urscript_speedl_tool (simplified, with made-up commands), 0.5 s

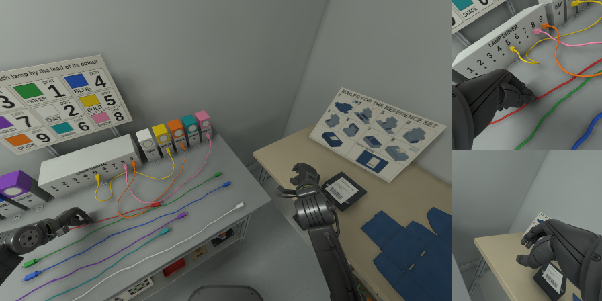R 235 497 335, -3 86 52, 48 -44 76, 22, tips 13 22 105, 20 56 106, 5 57 105, -8 34 55, -18 32 50. L -499 646 229, 25 97 8, 31 -1 -95, 0, tips 12 -42 103, 20 -39 104, 4 -42 104, -8 -34 49, -18 -33 44. Base. Head 0 48. Camera 1513, 0 74 67, 100 0 0

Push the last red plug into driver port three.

right: speedl(in_tool([0.000, 0.000, 0.000, 0.00, 0.00, 0.00]), a=5)
right: rq_move(186)
right: set_thumb([0.000, 0.000, 0.000])
right: set_index([0.000, 0.000, 0.000])
right: set_middle([0.000, 0.000, 0.000])
right: set_ring([0.000, 0.000, 0.000])
right: set_little([0.000, 0.000, 0.000])
left: speedl(in_tool([-0.067, 0.004, -0.017, 0.00, 0.00, 0.00]), a=5)
left: rq_move(254)
left: set_thumb([-0.005, 0.029, 0.018])
left: set_index([0.005, -0.016, 0.007])
left: set_middle([0.002, -0.013, 0.009])
left: set_ring([0.000, -0.002, -0.001])
left: set_little([-0.001, -0.002, -0.001])
set_base([0.000, 0.000, 0.000])
set_head([0.00, 0.00])
